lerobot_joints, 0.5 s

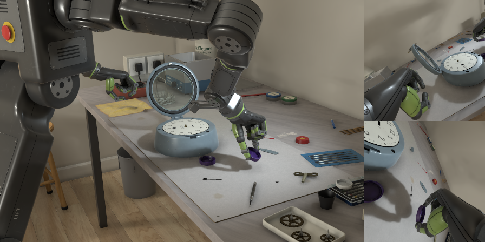R joints 69 78 -116 113 8 -44 73, 389 -414 53, 3 -30 -95, 99 10 -1, 27, tips 15 17 124, 15 73 125, 6 45 63, -10 43 56, -22 42 51. L joints 61 54 -102 123 -1 -36 87, 405 73 125, 16 -33 -93, -83 46 -31, 3, tips 17 -34 107, 18 -60 107, 6 -43 74, -10 -40 66, -21 -39 59. Torso joints 470. Base. Camera -638 -989 554, 74 59 -33, 61 -79 -4
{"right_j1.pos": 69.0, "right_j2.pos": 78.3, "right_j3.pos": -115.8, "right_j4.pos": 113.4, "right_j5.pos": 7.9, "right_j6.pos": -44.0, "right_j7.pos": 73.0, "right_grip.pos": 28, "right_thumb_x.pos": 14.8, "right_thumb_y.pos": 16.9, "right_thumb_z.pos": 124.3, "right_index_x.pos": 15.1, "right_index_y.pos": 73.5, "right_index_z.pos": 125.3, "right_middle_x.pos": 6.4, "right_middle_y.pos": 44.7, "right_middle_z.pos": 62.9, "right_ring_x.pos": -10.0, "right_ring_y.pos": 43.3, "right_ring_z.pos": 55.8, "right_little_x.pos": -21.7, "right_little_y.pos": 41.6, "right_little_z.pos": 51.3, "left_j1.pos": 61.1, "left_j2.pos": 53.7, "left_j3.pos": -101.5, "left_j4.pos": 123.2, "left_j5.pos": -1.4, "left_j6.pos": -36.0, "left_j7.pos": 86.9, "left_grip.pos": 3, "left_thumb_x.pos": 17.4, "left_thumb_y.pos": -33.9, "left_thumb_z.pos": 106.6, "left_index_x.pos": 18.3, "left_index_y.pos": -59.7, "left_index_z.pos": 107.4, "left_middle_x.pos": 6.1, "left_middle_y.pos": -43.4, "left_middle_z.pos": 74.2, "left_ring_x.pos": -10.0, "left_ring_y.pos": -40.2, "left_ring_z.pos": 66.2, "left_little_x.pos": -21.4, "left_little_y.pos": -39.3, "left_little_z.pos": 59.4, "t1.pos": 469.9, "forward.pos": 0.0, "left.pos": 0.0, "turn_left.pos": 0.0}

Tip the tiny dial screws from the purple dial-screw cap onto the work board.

{"right_j1.pos": 67.1, "right_j2.pos": 82.5, "right_j3.pos": -113.4, "right_j4.pos": 109.8, "right_j5.pos": 16.2, "right_j6.pos": -26.7, "right_j7.pos": 80.7, "right_grip.pos": 13, "right_thumb_x.pos": 15.2, "right_thumb_y.pos": 27.2, "right_thumb_z.pos": 122.4, "right_index_x.pos": 16.3, "right_index_y.pos": 63.4, "right_index_z.pos": 124.0, "right_middle_x.pos": 6.4, "right_middle_y.pos": 44.7, "right_middle_z.pos": 62.8, "right_ring_x.pos": -10.3, "right_ring_y.pos": 42.7, "right_ring_z.pos": 55.9, "right_little_x.pos": -21.0, "right_little_y.pos": 40.7, "right_little_z.pos": 52.2, "left_j1.pos": 61.1, "left_j2.pos": 53.7, "left_j3.pos": -101.5, "left_j4.pos": 123.2, "left_j5.pos": -1.4, "left_j6.pos": -36.0, "left_j7.pos": 86.9, "left_grip.pos": 3, "left_thumb_x.pos": 17.3, "left_thumb_y.pos": -33.7, "left_thumb_z.pos": 106.7, "left_index_x.pos": 18.2, "left_index_y.pos": -59.8, "left_index_z.pos": 107.5, "left_middle_x.pos": 6.0, "left_middle_y.pos": -43.3, "left_middle_z.pos": 73.4, "left_ring_x.pos": -10.0, "left_ring_y.pos": -40.2, "left_ring_z.pos": 66.2, "left_little_x.pos": -21.1, "left_little_y.pos": -39.3, "left_little_z.pos": 59.5, "t1.pos": 469.9, "forward.pos": 0.0, "left.pos": 0.0, "turn_left.pos": 0.0}
